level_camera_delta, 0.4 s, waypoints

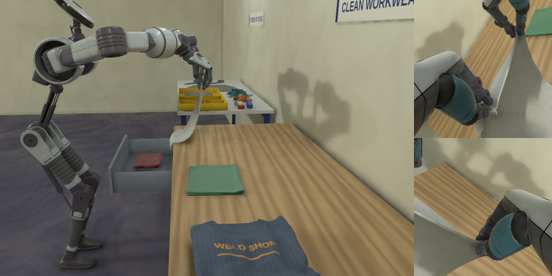R -23 287 1925, 3 100 1, 99 -3 14, 0, tips 20 45 155, 27 62 154, 6 61 155. L -37 287 2139, 2 100 -2, -76 3 65, 0, tips 17 -44 153, 33 -59 154, 6 -66 156. Base. Camera 1417, 0 29 96, 100 0 0

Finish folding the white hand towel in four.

R606584508500500500500t504533488i502481492m500490495 L606584509500499499500t508472490i495515493m500511495 B500500500
